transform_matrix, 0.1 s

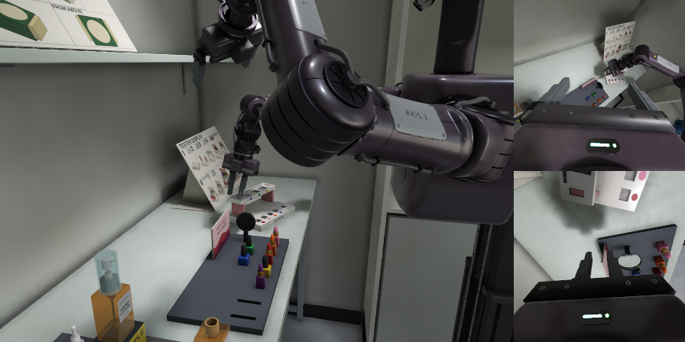R 587 -261 151, 19 13 -97, -97 17 -17, 27. L 510 68 543, 43 -65 -62, -63 -71 31, 110. Base. Camera 265 804 559, 22 -93 -29, -97 -23 0
right matrix: -0.144 -0.971 0.188 0.587 -0.977 0.169 0.128 -0.261 -0.156 -0.166 -0.974 0.151; gripper: 0.027
left matrix: 0.641 -0.634 0.433 0.510 -0.261 -0.710 -0.654 0.068 0.722 0.306 -0.620 0.543; gripper: 0.110
base: 0.000 0.000 0.000

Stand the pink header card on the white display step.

right matrix: -0.070 -0.993 0.093 0.591 -0.968 0.090 0.234 -0.208 -0.241 -0.073 -0.968 0.150
left matrix: 0.639 -0.635 0.434 0.510 -0.260 -0.710 -0.655 0.068 0.723 0.306 -0.619 0.544
